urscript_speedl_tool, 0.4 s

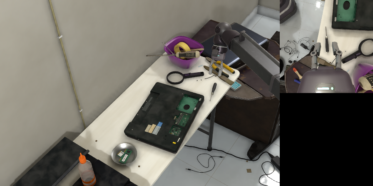R 258 1179 1269, -20 84 -51, -93 0 36, 30. Camera 1292, -5 71 70, 100 7 0

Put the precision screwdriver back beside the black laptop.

halt
